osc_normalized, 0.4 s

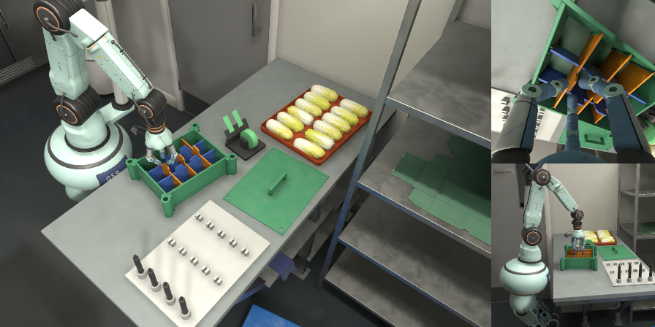R 289 84 133, -1 0 -100, 16 99 0, 23, tips 0 -17 146, 17 9 147, -19 10 147. Base. Camera 1104 -469 1152, -42 53 -74, 78 63 1

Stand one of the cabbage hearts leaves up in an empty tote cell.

[-0.254, -0.062, 0.139, 0.000, 0.000, 0.000, 0.74, 0.000, 0.000, 0.000, 0.000, 0.000, 0.000, 0.007, -0.003, -0.003, 0.000, 0.000, 0.000]
